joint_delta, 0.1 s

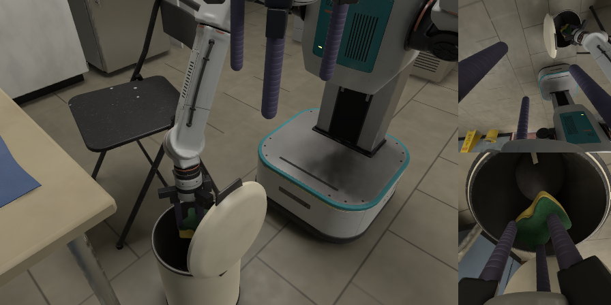R joints 115 -14 2 85 43 -26 48, 665 -65 367, 14 20 -97, -85 -47 -22, 56. L joints 146 -1 11 54 31 -113 46, 692 172 899, 0 0 -100, 0 -100 0, 116. Torso joints 348. Camera 988 374 1089, -55 -52 -66, -69 72 0

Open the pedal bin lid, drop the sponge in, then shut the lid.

R483503504488497514489536 L500500500500500500500500
